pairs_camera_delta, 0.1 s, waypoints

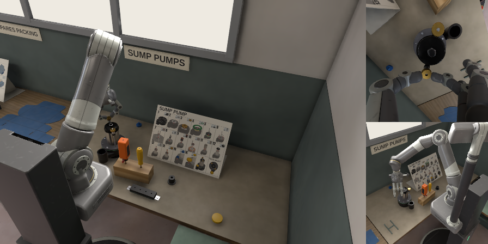R -408 -26 1400, -4 80 60, -82 31 -47, 18, tips 0 -23 158, 30 95 176, 0 19 161, -30 95 176. Base. Camera 1029, 4 -81 -59

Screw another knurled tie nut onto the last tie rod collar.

position x=+0 y=+5 z=+4 rotation rx=+0.1 ry=+0.0 rz=+0.0 grip=-15 thumb thumb_x=+0 thumb_y=+5 thumb_z=-2 index index_x=+0 index_y=+1 index_z=-1 middle middle_x=+0 middle_y=-7 middle_z=-3 ring ring_x=+0 ring_y=+1 ring_z=-1 | base forward=+0 left=+0 turn_left=+0.0
